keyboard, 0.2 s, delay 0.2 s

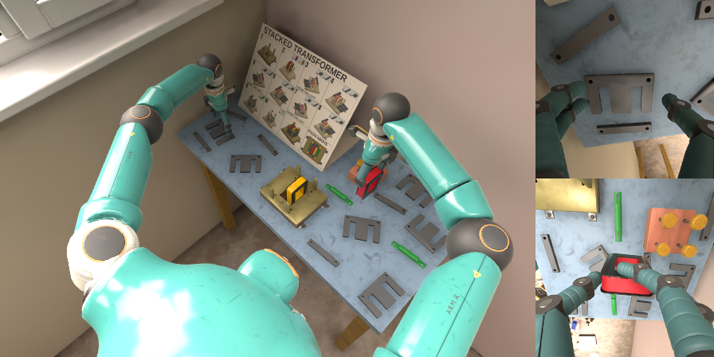R 223 752 486, 0 100 -1, 66 0 75, 39, tips 0 -35 145, 12 -1 144, -12 42 147. L -204 864 789, -1 100 0, 46 1 -89, 90, tips 0 54 145, 12 -53 147, -12 -53 147. Base. Camera 916, -5 84 54, 100 6 0

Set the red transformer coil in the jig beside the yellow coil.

R> a45 r9 w9 q1 x15
